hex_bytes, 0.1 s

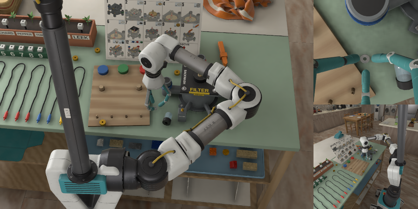R -39 1382 966, 1 100 -1, 49 -1 -87, 25, tips 0 -19 200, 16 9 200, -16 10 200. Base. Camera 1411, -2 82 57, 100 2 0

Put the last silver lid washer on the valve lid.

8037FD81C800800800DB7800800800800800800800800800800800800
